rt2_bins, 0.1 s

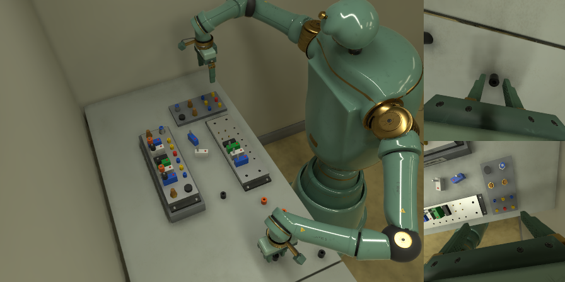R 463 -361 1032, 0 0 -100, 11 -99 0, 110. L 453 350 821, 0 0 -100, 99 11 0, 38. Camera 722 759 1920, -15 -64 -75, -96 28 -5

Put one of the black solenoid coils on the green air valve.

0 128 128 128 128 128 128 0 128 128 128 128 128 128 167
